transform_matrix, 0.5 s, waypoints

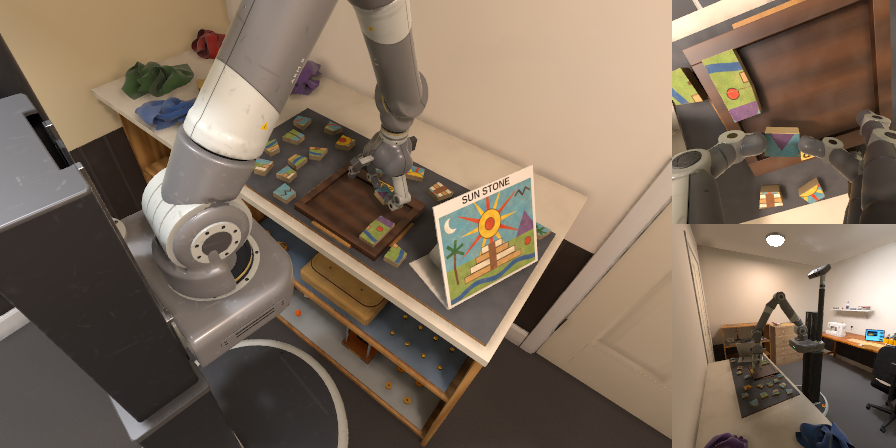R 519 46 875, 2 5 -100, 23 97 5, 35, tips 0 -32 158, 30 97 176, 0 27 160, -30 97 176. Base. Camera -64 -411 1570, 46 49 -74, 75 -66 3
matrix: -0.973 0.229 0.017 0.519 0.230 0.972 0.046 0.046 -0.006 0.049 -0.999 0.875; gripper: 0.035; thumb: 0.000 -0.032 0.158; index: 0.030 0.097 0.176; middle: 0.000 0.027 0.160; ring: -0.030 0.097 0.176
base: 0.000 0.000 0.000

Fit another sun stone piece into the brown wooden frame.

matrix: -0.990 -0.144 -0.008 0.509 -0.144 0.989 0.044 0.003 0.001 0.044 -0.999 0.860; gripper: 0.020; thumb: 0.000 -0.028 0.157; middle: 0.000 0.020 0.157
base: 0.000 0.000 -0.001
